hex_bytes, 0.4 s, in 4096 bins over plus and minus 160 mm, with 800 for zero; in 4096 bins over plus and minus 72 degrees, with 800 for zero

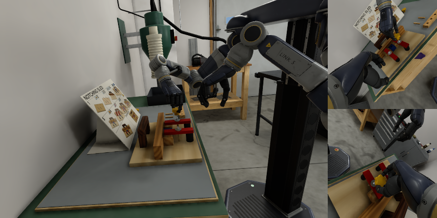R 30 271 751, 0 100 0, 47 0 -88, 20, tips 15 22 124, 15 70 125, 6 45 63, -10 42 56, -22 41 52. L 160 201 579, 0 100 -1, 94 0 -34, 38, tips 15 -20 124, 24 -73 125, 7 -73 125, -10 -40 66, -21 -39 60. Base. Camera 417, -4 33 94, 99 11 0

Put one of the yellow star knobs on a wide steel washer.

80381F83B7FF8037F9F308008008008008008008008008008008008008008008008047FF7FF80080080098E800800800800800800800800800800800800800800800800800800
